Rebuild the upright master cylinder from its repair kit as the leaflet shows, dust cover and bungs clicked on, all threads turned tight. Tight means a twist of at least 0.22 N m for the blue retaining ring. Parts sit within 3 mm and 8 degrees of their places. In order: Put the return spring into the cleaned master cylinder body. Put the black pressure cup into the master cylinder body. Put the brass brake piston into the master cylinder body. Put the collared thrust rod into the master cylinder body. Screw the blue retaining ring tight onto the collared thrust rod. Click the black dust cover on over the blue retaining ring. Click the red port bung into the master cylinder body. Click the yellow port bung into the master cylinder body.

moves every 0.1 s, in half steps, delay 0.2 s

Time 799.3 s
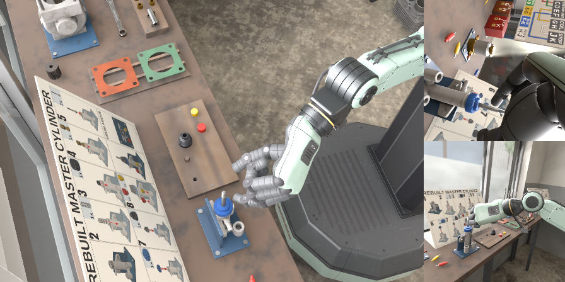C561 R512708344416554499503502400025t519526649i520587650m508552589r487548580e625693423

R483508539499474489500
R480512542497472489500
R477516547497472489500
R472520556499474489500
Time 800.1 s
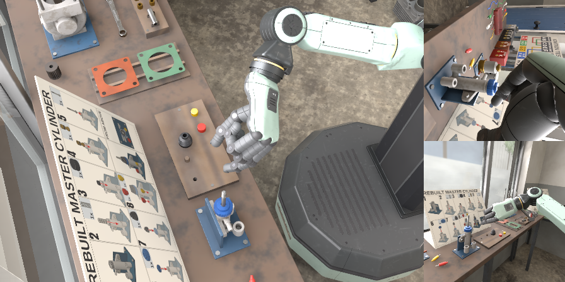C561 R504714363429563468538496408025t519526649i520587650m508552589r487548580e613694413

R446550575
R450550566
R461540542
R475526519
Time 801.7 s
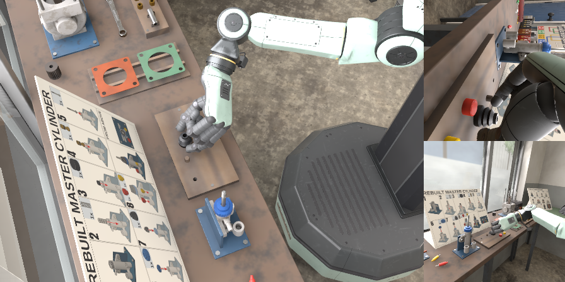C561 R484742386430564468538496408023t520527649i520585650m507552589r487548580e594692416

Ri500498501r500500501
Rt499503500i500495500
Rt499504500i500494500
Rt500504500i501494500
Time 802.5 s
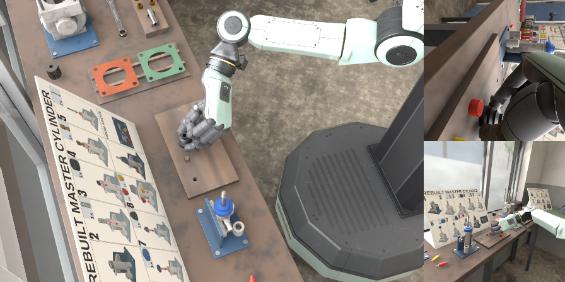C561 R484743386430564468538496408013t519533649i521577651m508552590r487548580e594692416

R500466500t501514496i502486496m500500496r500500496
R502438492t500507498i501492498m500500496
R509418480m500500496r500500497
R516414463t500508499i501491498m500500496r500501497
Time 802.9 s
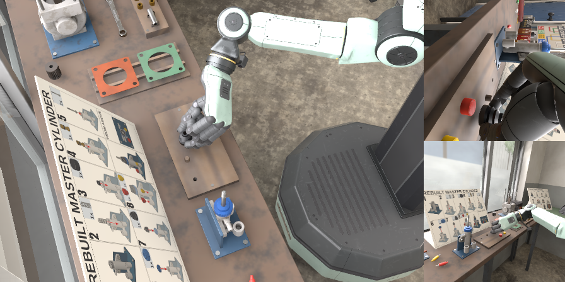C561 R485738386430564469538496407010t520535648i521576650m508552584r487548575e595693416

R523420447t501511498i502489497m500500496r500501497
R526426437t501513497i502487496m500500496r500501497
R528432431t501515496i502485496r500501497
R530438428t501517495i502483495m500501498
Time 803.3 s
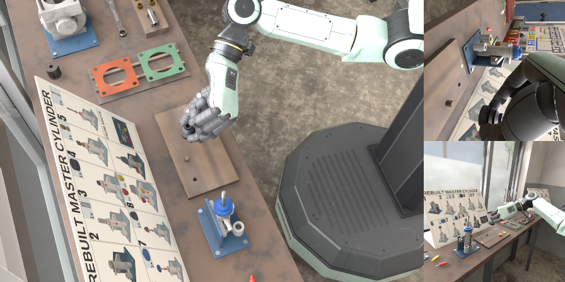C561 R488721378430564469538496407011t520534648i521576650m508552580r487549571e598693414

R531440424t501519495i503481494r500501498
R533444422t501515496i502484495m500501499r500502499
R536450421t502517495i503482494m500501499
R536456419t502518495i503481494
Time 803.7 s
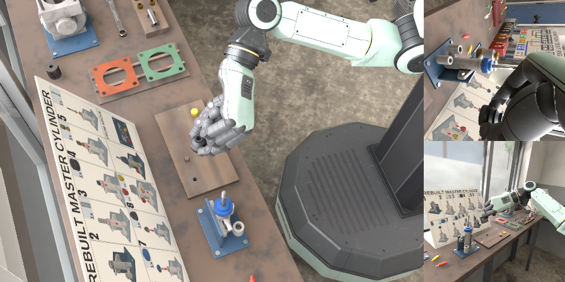C561 R494707362430564469537497407010t520535648i521576650m508553577r487550568e601694412

R534462421t501516495i503483494
R529472429t501518495i503481494
R525486443
R515502467
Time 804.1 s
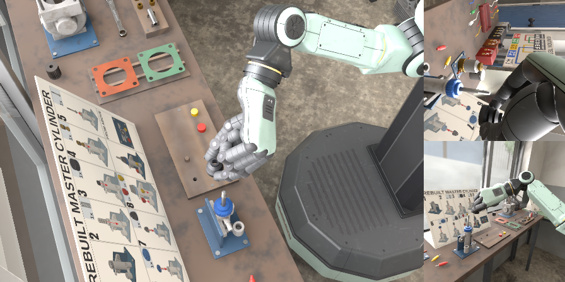C561 R502696344430564469537497407011t520535648i521576650m508554576r487552568e602694410

R506514487t501515496i502484495
Rt501513497i502486496
Rt500506499i501492498r500500499
hold
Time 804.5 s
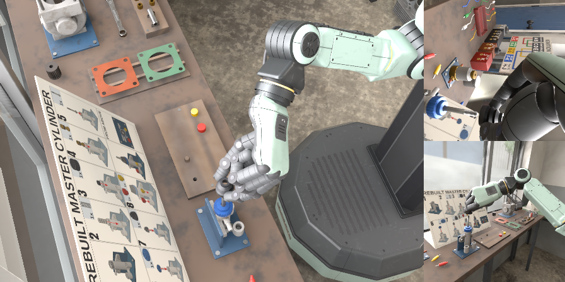C561 R506696336430564469538496407011t520536648i521576650m508554576r487552568e603694410

R500502500
Rt501509497i501491497
R500506500503500499500t501510497i501490497
R500512500503500497500t501512497i502488497
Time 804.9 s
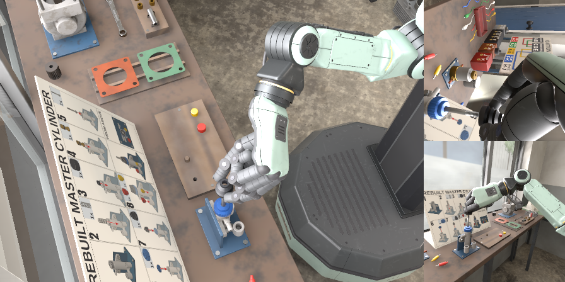C561 R506697336430564468538496408012t519534649i521576650m508554576r487552567e603694410

R498520499r500500501
R500526500
R500524500
R500518500
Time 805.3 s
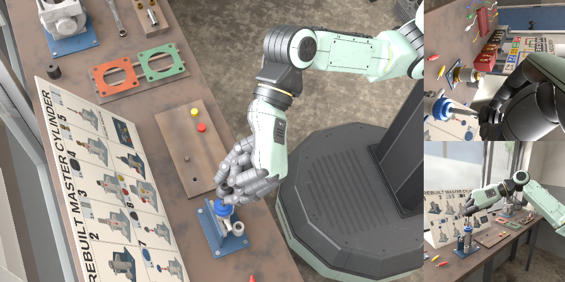C561 R505699336431565469538497408011t520535648i521576650m508554576r487552567e603694410

R502516501
R500516500
R500524500
R500532500
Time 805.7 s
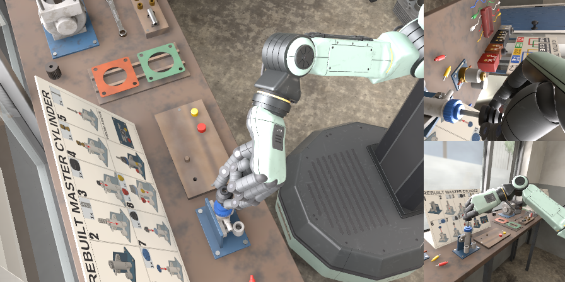C561 R506704336431565469538497408011t520535648i521576650m508554576r487552568e605694410

R500532500
R502526501
R502522501
R500520500
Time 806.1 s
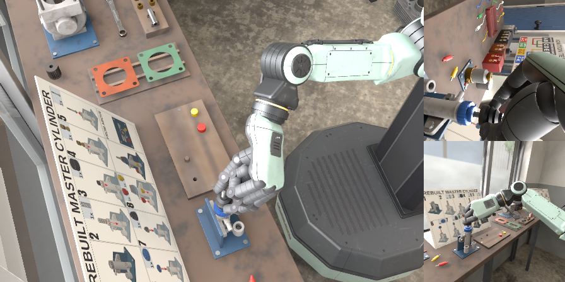C561 R505710336431565469538497407011t520535648i521576650m508554576r487552568e607694411

R500518500
R500516500
R502518501t502514497i502485496
R500522500503500499500t504516496i503483495
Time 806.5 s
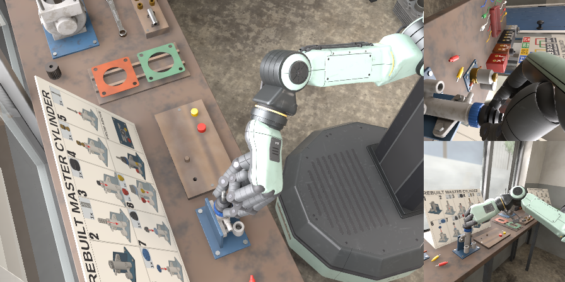C561 R505714335430565469538497407011t519535648i521576650m508554576r487552568e608694411

R500524500t505518495i503480493
R500524500t504521494i504478492
R500524500t505523493i505475491
R500522500t505525492i504474491
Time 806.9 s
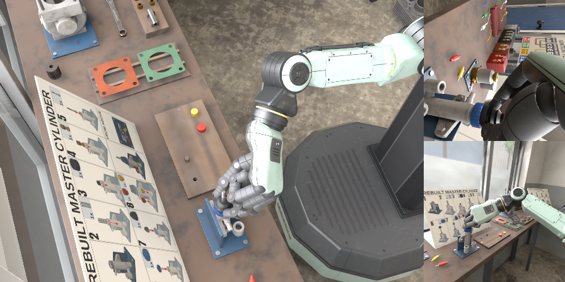C561 R505715336430564469538497407011t517535648i521576650m508554576r487552568e608694412

R500508500
R500496500
R500496500
hold
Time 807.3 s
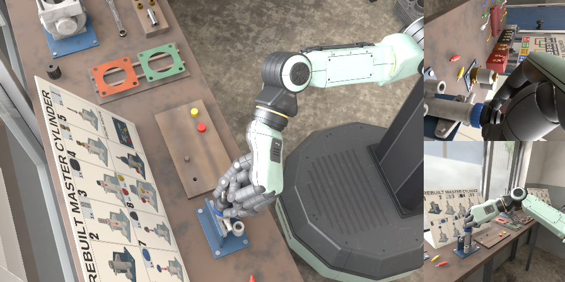C561 R505715336430564469538496407010t517536648i521575650m508554576r487552568e608694412

Rt503523493i504478492
Rt502516496i503485496r500500499
Rt501513497i502488497
Rt500504499i500496499r499500500
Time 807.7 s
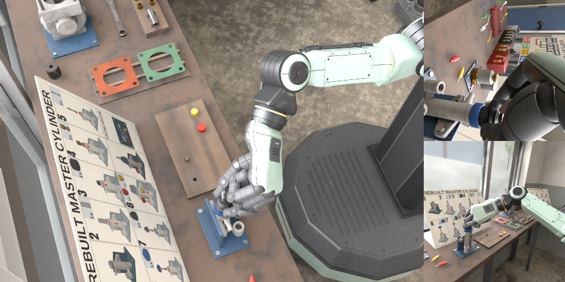C561 R505714335431565469538497408010t518535648i521575650m508554575r487552568e608694411

R502500501t499500500i499500500r500500501
Rt500499500
Ri500500499
Rt500500499i500500499
Rt500498499i500502499
Rt500493500i499507500m500498503r500498503
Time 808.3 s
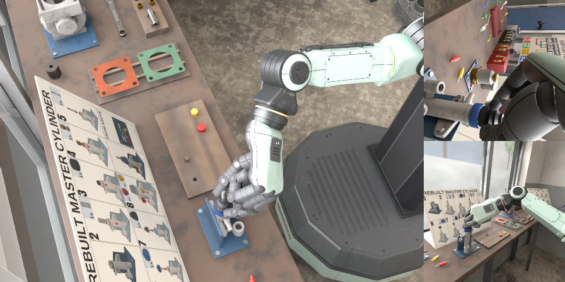C561 R506714336431565470538497407014t518533649i521577650m508554576r487552568e608694411

R506496502t501497500i500504500m500499506r500498504
R517488507t501500500i500502500r500498506
R524484518500502500500t501503500i500498500m500500504r500499506
R523488541501506496500m500500503r500499506
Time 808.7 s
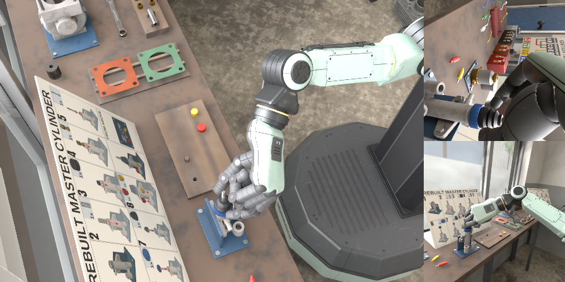C561 R507714336431565470538497407020t519528648i520582650m508553580r487550571e608694412

R515496566500510494500i500499500r500499505
R499508582501514492500m500500503
R484518589502518488500
R475524591502520486500m500500503r500500501
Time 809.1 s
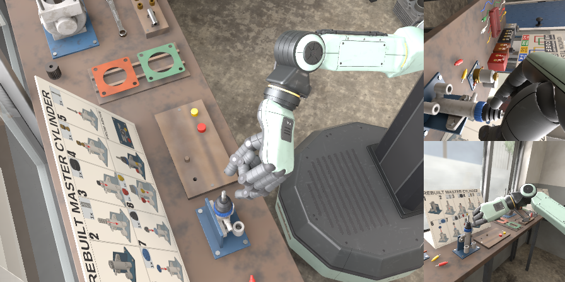C561 R510712350431568475531496405017t519531648i520581650m508553583r487549579e617694414

R469528589502520486500m500500503
R467530588502522486500
R466532586502522486500m500500503
R462534585504522487500
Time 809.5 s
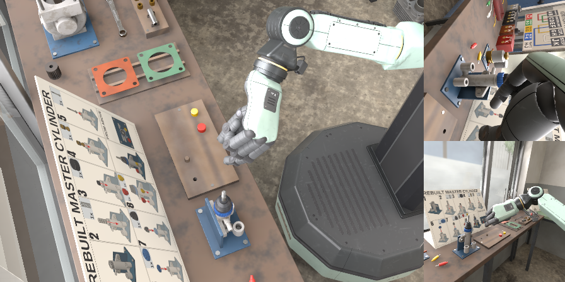C561 R506718368435574483518494402017t519531648i520581650m508552587r487549580e617694413

R461538582504520487500m500500502
R464542574504518489500
R470540560503516490500
R480532536502510492500
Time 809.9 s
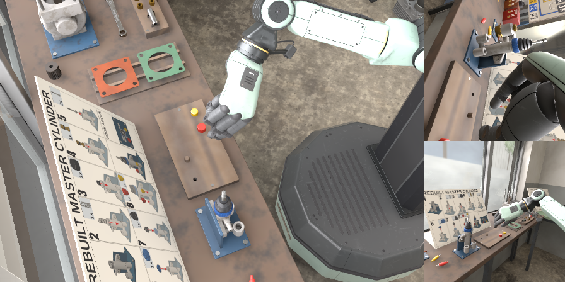C561 R498726387441581494503494400017t519531648i520581650m508552589r487549580e612694413

R490524518503506497500
R496512507
hold
hold
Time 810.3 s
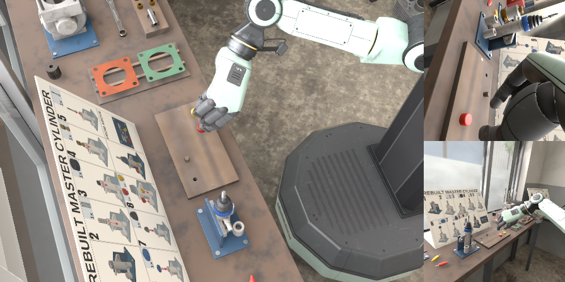C561 R494733394445583499496495400017t519531648i520581650m508552589r487549580e607694413

hold
R498516499
R494530498
R494538498
R496540501i500499500
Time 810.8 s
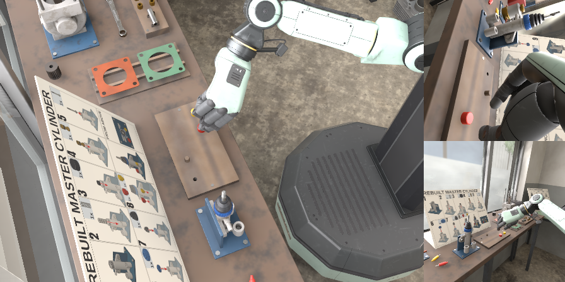C561 R494734394445583499495496400017t519531648i520581650m508552589r487549580e607694413

R497532501
R498520499t501505499i500496499m500500498r500500498
R500510500t500502500i500498500m500501500r500500501
R500504500t500503500i500497500m500500501r500500501
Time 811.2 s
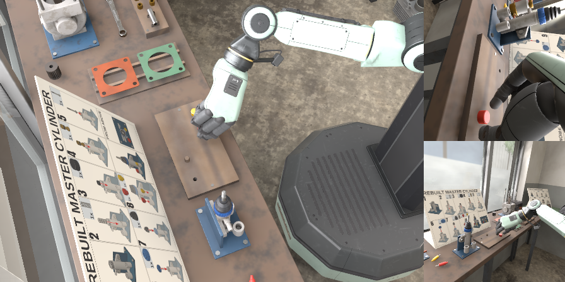C561 R493742394445583499495496400016t519531648i520581650m508552589r487549580e607694413

Rt501502501i500498501r500500501
Rt501503501i500496501
Rt501504500i500496500
Rt502505500i501494500
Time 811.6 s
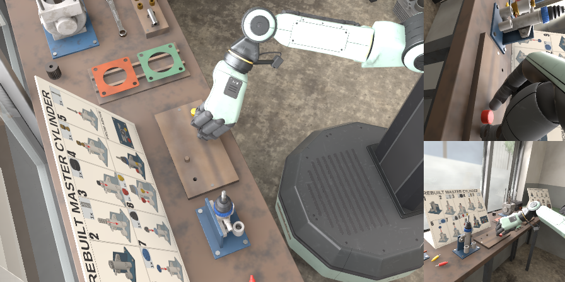C561 R493743394444583499495496400012t518534648i521578650m508552590r487549580e607694413

Rt502506500i501493500
hold
Rt502503499i501496499
Rt502506498i501493497m500500498r500500498
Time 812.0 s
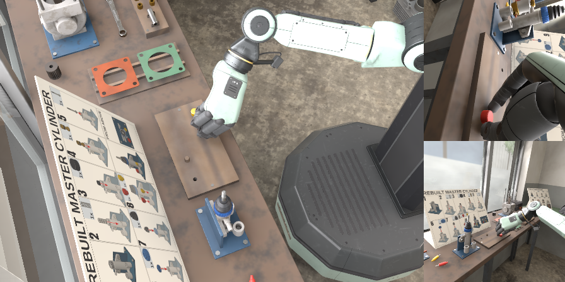C561 R493743394444583499495496400007t518537649i521573651m508552590r487549580e607694413

R500500500t502510497i502490496m500499496r500500496
R500486500t502511497i502489496
R502470494t501509498i501492498m500500496r500500496
R515460473498502499500t501506499i501495499m500500496r500500497
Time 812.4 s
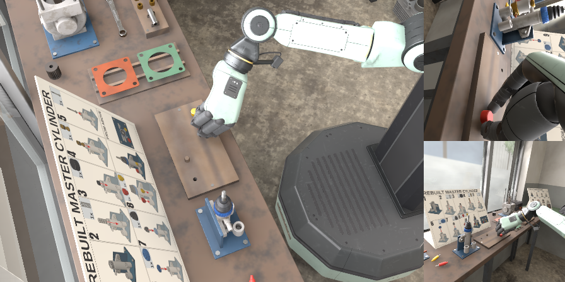C561 R493743394444583499495496400005t518538649i521571650m508552588r487549578e607694413

R530458447500504500500t501505499i501496499m500500496r500500497
R540460427500506500500m500500496r500501497
R544464415500506500500m500501498
R543468411500508500500i500495498m500501498
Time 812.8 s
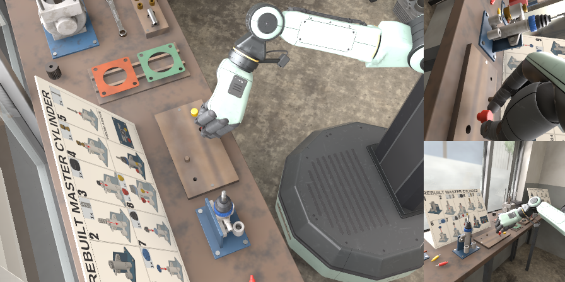C561 R496735388445583500494496400005t519538649i522572651m508552583r487549574e611694413

R543472411498508499500t500506498i500494498m500501499r500501499
R541476412497508501500t500507498i500493498m500501498r500501498
R538480414497508501500t500509498i501491498m500501497
R536484413498506499500t501510497i502490497r500501498
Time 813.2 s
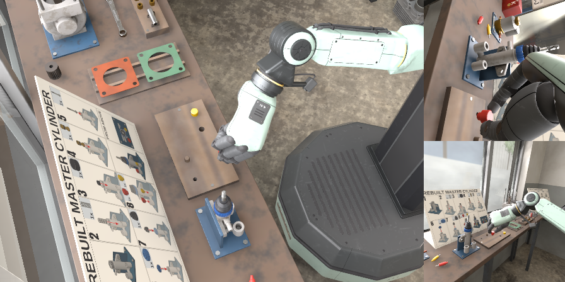C561 R506728368445584504487496401006t519538649i521572650m508553580r487550571e620694414

R534486412498506499500m500500497r500501498
R529494409497506501500m500500498
R521502408497504501500
R505516424498504499500
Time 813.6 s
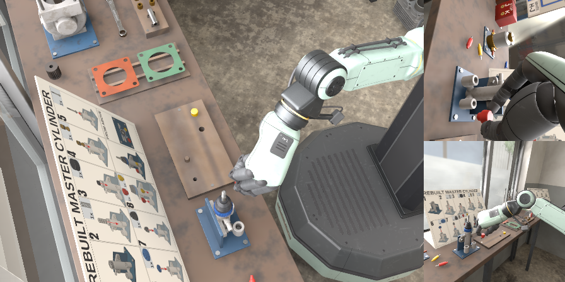C561 R514724349445583507481496402006t519538648i522571650m508554577r487551569e619694417

R487530450
R479534474
R483526493
R491514501
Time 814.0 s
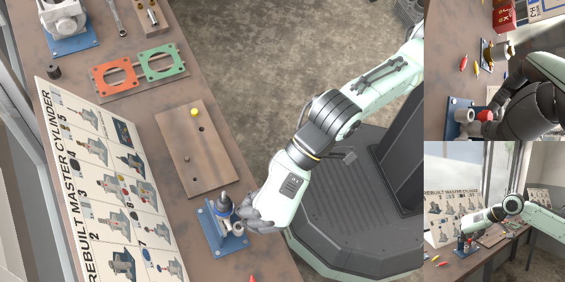C561 R515727333445583509477496403006t519538648i522571650m508554576r487552568e613694414

Rt501508498i501492497r500500499
Rt500505499i500495499r499500500
Rt500504499i500496499m500500502r500499502
Rm500499503r500499503
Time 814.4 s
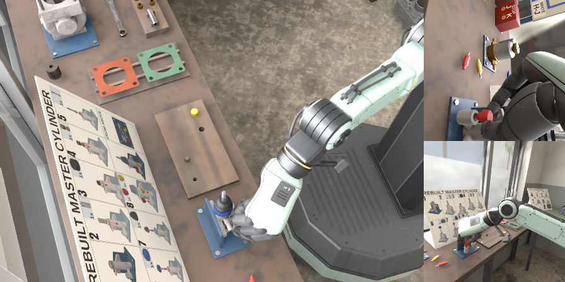C561 R513731332446583508478495403006t519538648i522571650m508554576r487552568e611694413

R498504499504500499500t501505499i501494498
R498506499508500501500
R500508500506500500500t501506499
R500512500
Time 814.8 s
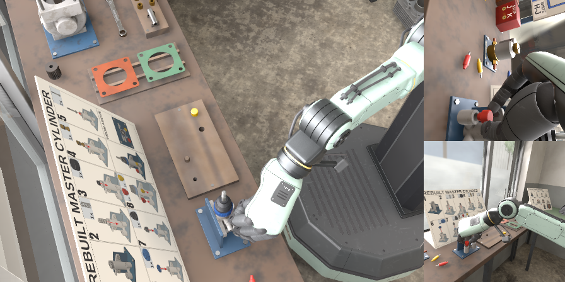C561 R513731332446583509478497403006t519538648i521572650m508553578r486551570e611694413

R500510500
R501506503498500499500
Rt501507498i501493498r500500499
R500504500500500500500t501508498i501492498m500501498r500501498
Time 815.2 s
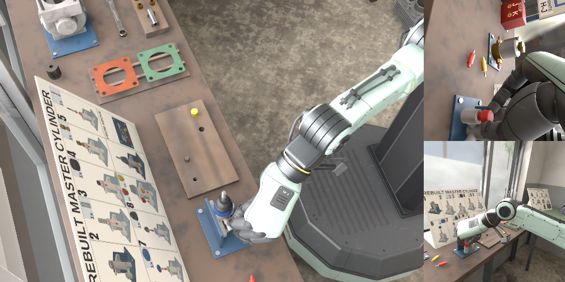C561 R513733332446583512478499402006t518538649i521572650m508553579r486551570e610694412

Rt501509497i501490497
Rt502511497i502489497m500501498r500501498
Rt503517495i503483494r500500499
R497504501498500499500t503520493i503479492
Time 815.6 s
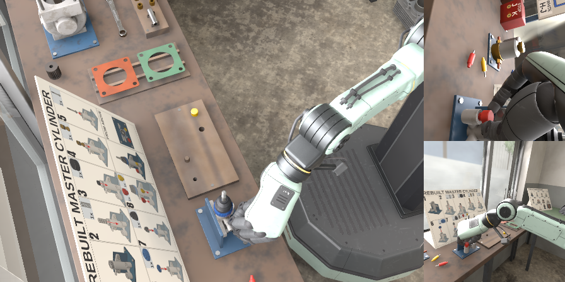C561 R513733332445583511478498402006t518538648i521572650m509554577r486551569e611694412

R497508501496498501500t503521493i503479492
R501512503496494501500
R503514505496488501500m500500499
R500516506494484500500
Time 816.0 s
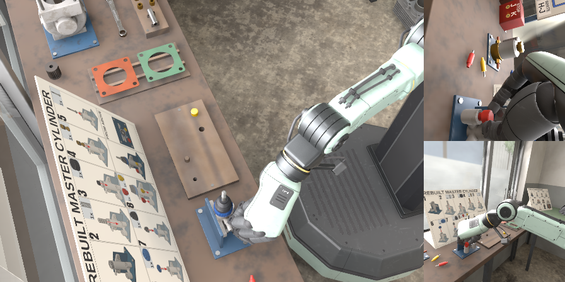C561 R513733332445583509478497402005t517539648i521571650m509554577r486551568e611694413

R500518506494480500500
R501518509496476499500t507520494
R501518509499474497500
R499518508501472498500
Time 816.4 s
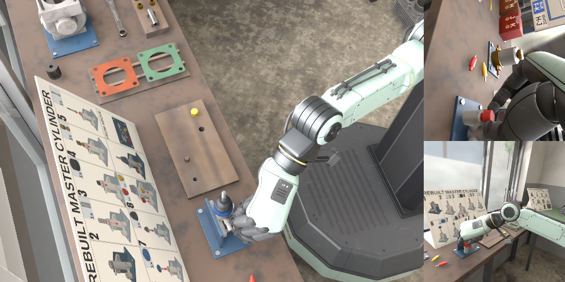C561 R513734332443582499490492401004t515540647i521571650m509554576r486551568e613694414

R500516506501480498500
R499512504501492498500
hold
hold
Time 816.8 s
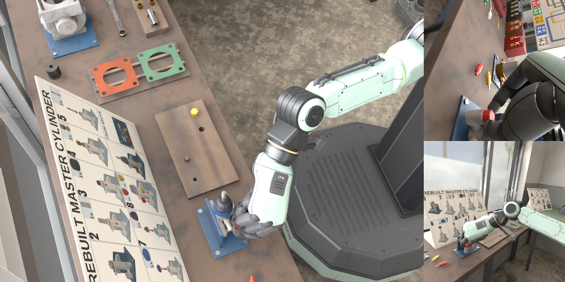C561 R513735332445582487508490401004t517540647i521572650m509554576r486551568e612694413

R501506498506500500500t504513496i502484495
R501502496512500502500t501504499i501495499
R501500498t499500500i500501500
Rt500499500
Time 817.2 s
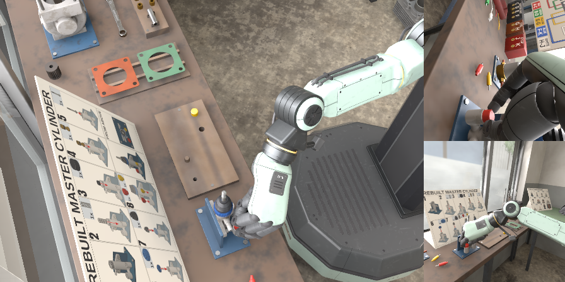C561 R513735332445582488509492401004t517540648i521572650m509554576r486551568e611694413

R500502500i500501500
Ri500501500
Rt500497500i499503500
Rt501494500i499506499m500500502r500499504
Rt502497501i499501500m500496505r500499506
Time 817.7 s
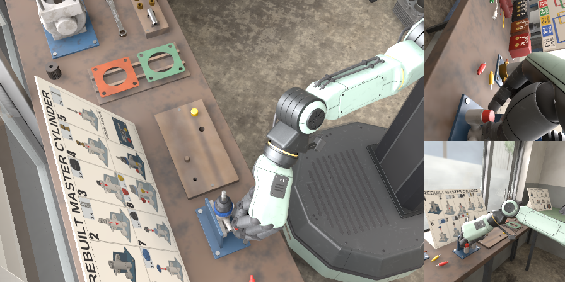C561 R513735332444583491509495400007t517538648i521575651m509554576r486551568e611694412

R510492501t502497501i499503500m500500506r500497508
R522482505i500501500m500498507r500498507
R521472526500498500500t501500500m499501509r500499505
R508462553500494500500t501500500r500500503
